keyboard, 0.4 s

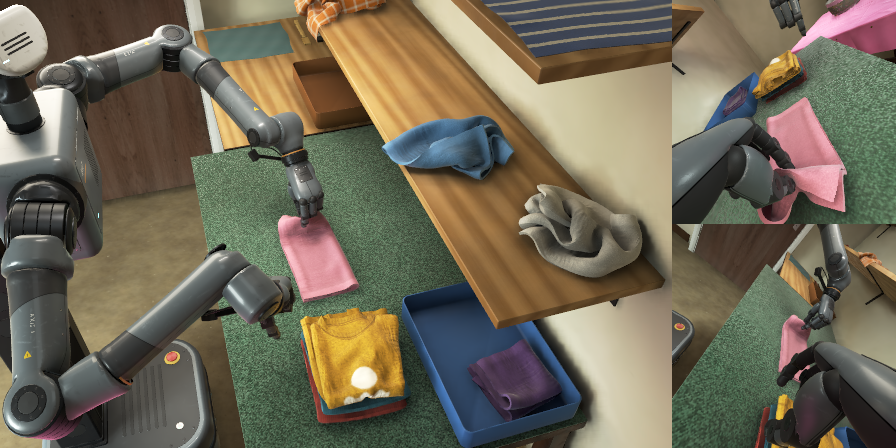R -130 939 743, 14 99 0, 1 0 100, 26, tips 17 17 123, 26 76 125, 6 44 75, -13 40 66. L -94 1009 1108, 2 100 -5, -49 5 87, 0, tips 16 -40 123, 24 -58 125, 6 -45 64, -14 -42 56. Base. Camera 1070, -1 68 73, 100 2 0

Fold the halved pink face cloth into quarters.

L> d9 r21 s26
